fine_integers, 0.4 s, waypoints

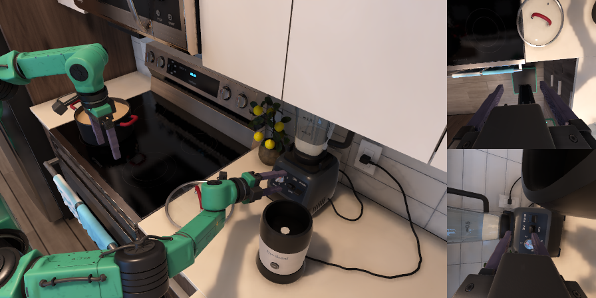R 739 -314 167, 94 -21 -27, -28 0 -96, 44. L 392 12 304, 0 0 -100, 0 -100 0, 80. Camera 151 -705 824, 54 58 -61, 73 -69 -1
73931,-31424,16736,-13314,15666,-12448,4372,39206,1238,30417,-31406,-22,47,8000

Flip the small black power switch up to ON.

69673,-30828,18736,-13306,15660,-12446,7859,39099,1212,30461,-31402,-12,26,8000
